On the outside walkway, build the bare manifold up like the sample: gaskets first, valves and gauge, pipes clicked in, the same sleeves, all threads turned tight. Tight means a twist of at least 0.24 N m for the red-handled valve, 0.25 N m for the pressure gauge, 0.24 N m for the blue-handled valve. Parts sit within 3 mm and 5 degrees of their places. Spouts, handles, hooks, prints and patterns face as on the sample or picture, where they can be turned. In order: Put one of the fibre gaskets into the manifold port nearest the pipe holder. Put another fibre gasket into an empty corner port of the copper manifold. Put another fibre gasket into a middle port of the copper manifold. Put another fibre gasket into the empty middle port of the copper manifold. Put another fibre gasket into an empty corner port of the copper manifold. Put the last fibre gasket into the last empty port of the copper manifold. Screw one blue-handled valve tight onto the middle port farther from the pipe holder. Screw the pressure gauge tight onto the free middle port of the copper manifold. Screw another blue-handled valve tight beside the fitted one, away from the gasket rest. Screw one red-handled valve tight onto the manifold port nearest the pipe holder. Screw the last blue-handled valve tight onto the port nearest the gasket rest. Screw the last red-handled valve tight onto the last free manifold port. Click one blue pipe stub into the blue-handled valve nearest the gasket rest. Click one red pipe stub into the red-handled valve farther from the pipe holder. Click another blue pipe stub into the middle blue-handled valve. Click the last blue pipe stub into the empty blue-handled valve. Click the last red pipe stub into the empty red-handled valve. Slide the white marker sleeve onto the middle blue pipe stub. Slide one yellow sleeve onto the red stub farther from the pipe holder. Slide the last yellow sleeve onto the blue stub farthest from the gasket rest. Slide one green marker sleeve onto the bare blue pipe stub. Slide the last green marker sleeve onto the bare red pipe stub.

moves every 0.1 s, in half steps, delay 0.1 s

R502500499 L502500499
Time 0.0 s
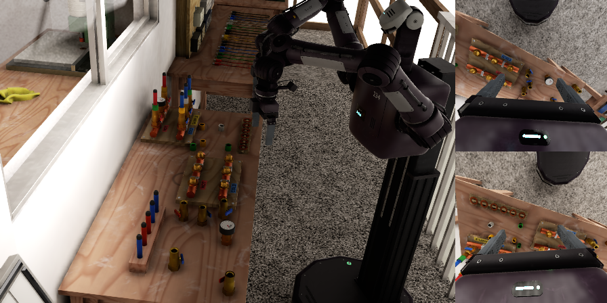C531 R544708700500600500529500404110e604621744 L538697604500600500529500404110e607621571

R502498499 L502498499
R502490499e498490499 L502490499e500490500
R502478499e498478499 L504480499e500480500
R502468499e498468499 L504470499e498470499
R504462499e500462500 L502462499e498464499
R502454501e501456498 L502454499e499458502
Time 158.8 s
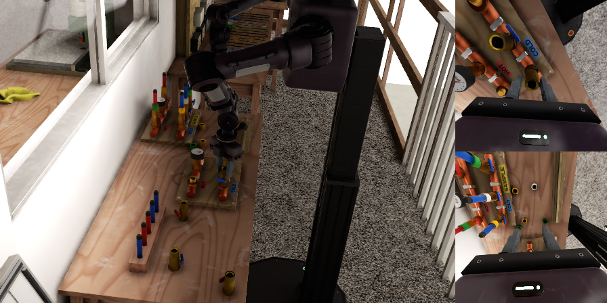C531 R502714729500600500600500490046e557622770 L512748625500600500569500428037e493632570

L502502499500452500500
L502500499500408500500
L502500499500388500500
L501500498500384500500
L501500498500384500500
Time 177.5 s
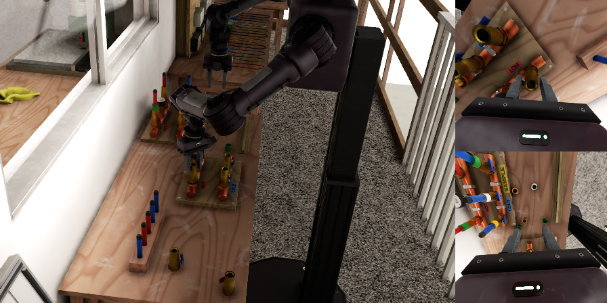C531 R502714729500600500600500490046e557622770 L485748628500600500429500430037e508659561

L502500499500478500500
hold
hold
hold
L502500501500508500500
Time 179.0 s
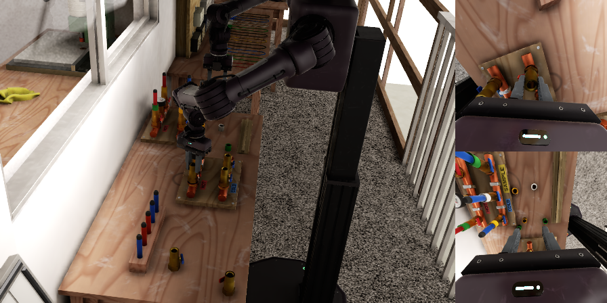C531 R502714728500600500600500490046e557622770 L485748628500600500419500559025e501649562

L500500500500610500500
L500500500500610500500
L500500500500612500500
L500500500500610500500e483466518
L500500500500610500500
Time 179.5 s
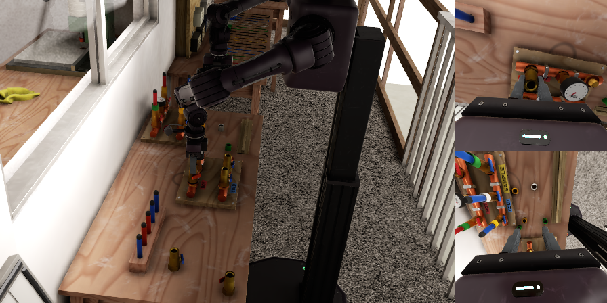C531 R502714728500600500600500490046e557622770 L485748628500600500511500599025e497641565

L500500500500610500500
L500500500500612500500
L500500500500612500500
L500500500500610500500
L500500500500610500500e491478516
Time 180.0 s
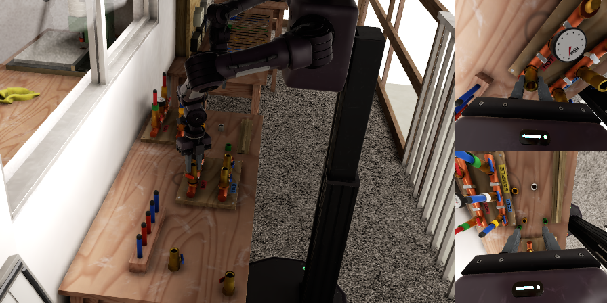C531 R502714729500600500600500490046e557622770 L485748628500600500592500540025e493633570

L500500500500610500500e498498508
L500500500500610500500e501506502
L502500501500612500500e498496506
L502500501500604500512
L502500501500564500500
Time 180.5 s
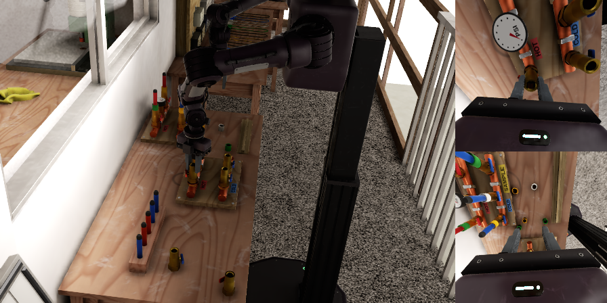C531 R502714728500600500600500490046e557622770 L485748628500600500581500441025e492630572

L502500501500522500500
hold
hold
hold
L502500499500492500500
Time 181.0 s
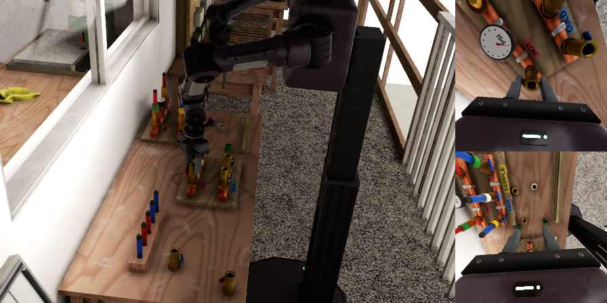C531 R502714729500600500600500490046e557622770 L485748628500600500569500427037e491628574

L502500499500454500500
L501502498500412500500
L501502498500392500500
L501500496499390502500
L502500499499390502500
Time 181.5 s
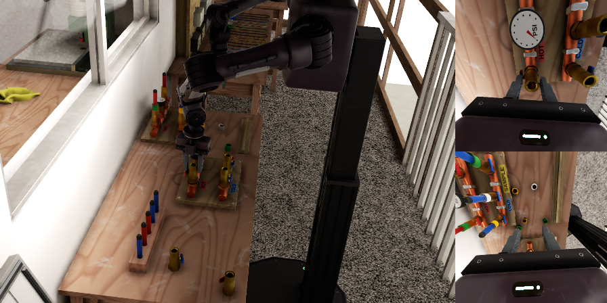C531 R502714729500600500600500490046e557622770 L485748628501600500599499485037e493633570

L502500501500390500500
L502500499500390500500
L502500499500390500500
L502502499500390500500
L501502498499388502500
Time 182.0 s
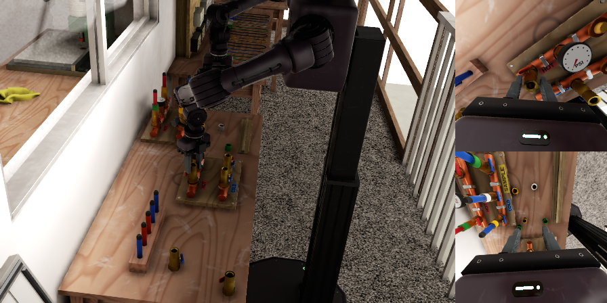C531 R502714729500600500600500490046e557622770 L485748628500600500563500578037e497642565

L501500498499390502500
L502500499500390500500
L502500499500390500500e514522493
L502500499500390500500
L502502501500390500500
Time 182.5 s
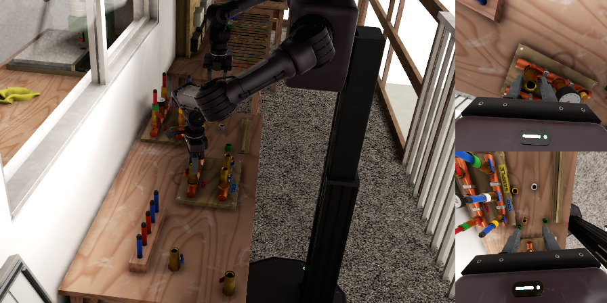C531 R502714729500600500600500490046e557622770 L485748628500600500464500593037e502650562

L502502499500390500500
L502500499500390500500
L501500498500390500500
L500500500499390502500e512520501
L502500499500388500500
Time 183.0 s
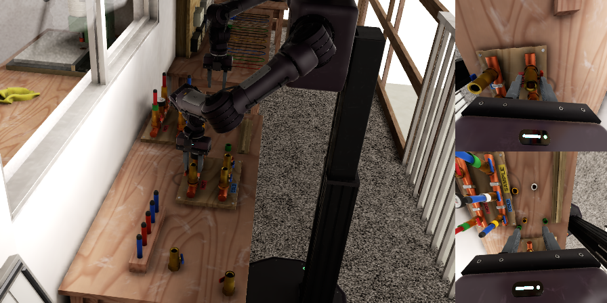C531 R502714729500600500600500490046e557622770 L485748628500600500401500516037e507657561

L502500501500388500500e508512502
L502500499500390500500e503504503
L502500501500390500500e498496501
L502502499500396500462
L501500498500436500500e502504501
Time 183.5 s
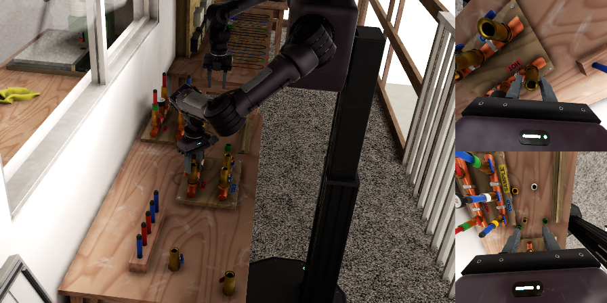C531 R502714729500600500600500490046e557622770 L485748628500600500437500423037e508659561

L502500499500478500500
hold
hold
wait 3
L502500499500546500500
L502500499500594500500
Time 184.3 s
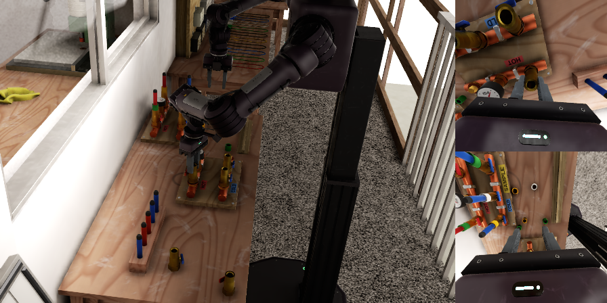C531 R502714729500600500600500490046e557622770 L485748628500600500452500412025e509660561

L502500499500610500500
L502500499500610500500e481474503
L502500499500612500500
L501502498500612500500
L501502498500610500500
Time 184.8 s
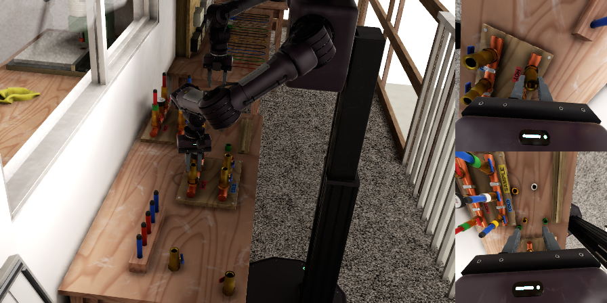C531 R502714729500600500600500490046e557622770 L485748628500600500401500490025e504654561

L501502498500610500500e481470507
L501500498500610500500
L501500498500610500500
L500500500500612500500
L500500500500612500500
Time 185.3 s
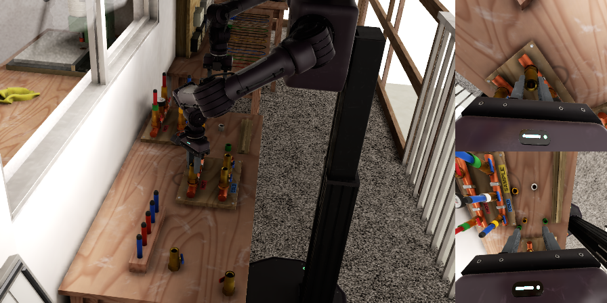C531 R502714729500600500600500490046e557622770 L485748628500600500441500581025e500647563

L500500500500610500500
L500500500500610500500e481466518
L500502500500610500500
L500502500500610500500
L500502500500610500500
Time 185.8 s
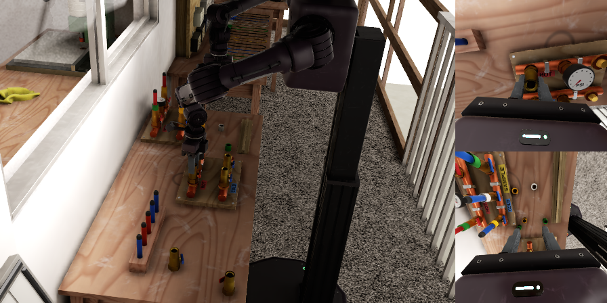C531 R502714728500600500600500490046e557622770 L485748628500600500541500591025e496639566

L499502502500612500500
L499502502500612500500
L499502502500610500500e491476516
L499500502500610500500e498494508
L501500502500612500500e499498502
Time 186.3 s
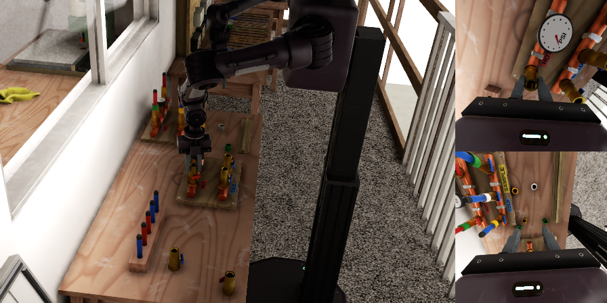C531 R502714728500600500600500490046e557622770 L485748627500600500599500510025e492631571

L501500502500610500500e499500504
L501500502500602500512
L502500501500564500500
L502500501500524500500
hold
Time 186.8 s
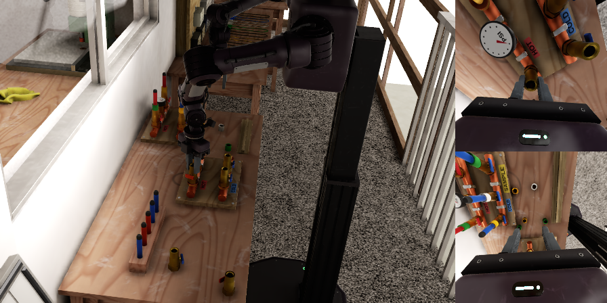C531 R502714728500600500600500490046e557622770 L485748627500600500570500429025e492629573

hold
hold
L502502499500492500500
L502502501500450500500
L502500499500408500500
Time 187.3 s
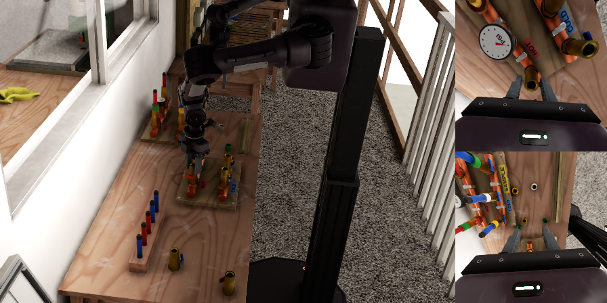C531 R502714729500600500600500490046e557622770 L485748628500600500570500429037e492629573

L503500497500388500500
L501500496500384500500
L501502498500384500500
L502502499500384500500
L502500499499384502500
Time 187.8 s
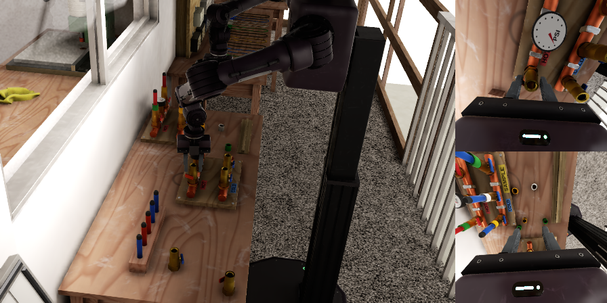C531 R502714729500600500600500490046e557622770 L485748628500600500598499520037e495638567

L502500499499384502500
L502500499500384500500
L501500498500384500500
L501502498500382500500
L502502499500384500500
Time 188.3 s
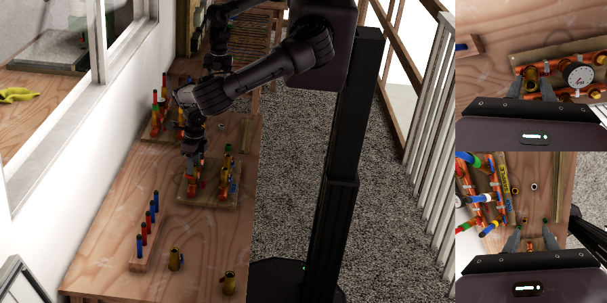C531 R502714729500600500600500490046e557622770 L485748628500600500527500596037e500647563

L502500501500384500500e514522495
L502500501500384500500
L502500499500384500500
L502500499500384500500
L502500499500384500500
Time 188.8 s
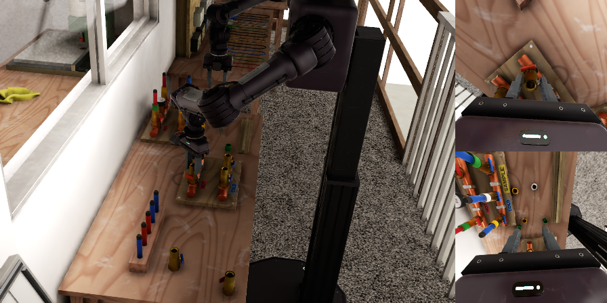C531 R502714729500600500600500490046e557622770 L485748628500600500426500567037e505654561

L502502499500384500500
L501502498500384500500
L500500500500392500463e503504505
L502500501498432499500
L502500501500476500500
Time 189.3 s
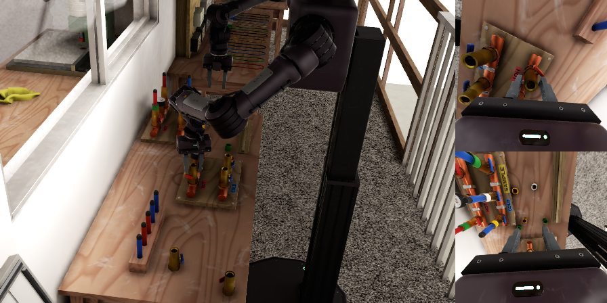C531 R502714728500600500600500490046e557622770 L485748628500600500406500467037e509660561

hold
hold
hold
L502500499500508500500
L502500499500546500500
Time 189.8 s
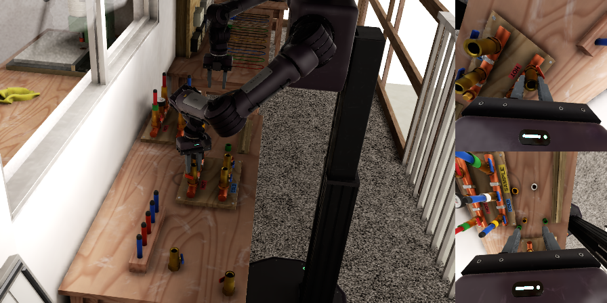C531 R502714729500600500600500490046e557622770 L485748628500600500409500458025e509660561

L501500498500586500500e481476501
L501500498500604500500
L501500498500606500500
L501500498500606500500
L501500498500608500500
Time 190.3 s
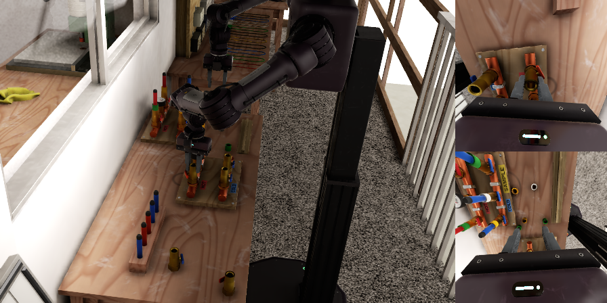C531 R502714729500600500600500490046e557622770 L485749628500600500408500538025e505655561

L501500498500608500500
L501500498500608500500e481470507
L500500500500608500500
L498500499500606500500
L498500499500606500500
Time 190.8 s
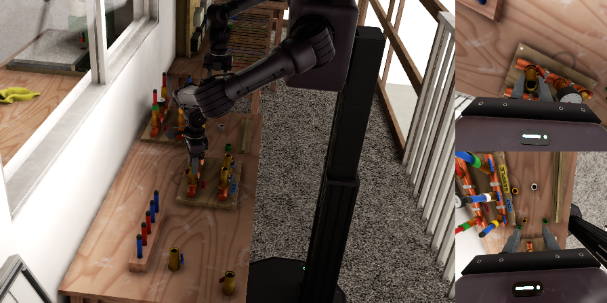C531 R502714728500600500600500490046e557622770 L485749628500600500485500599025e501648563

L498500499500608500500
L500500500500608500500
L499500502500608500500e481466518
L499500502500608500500
L499500502500608500500
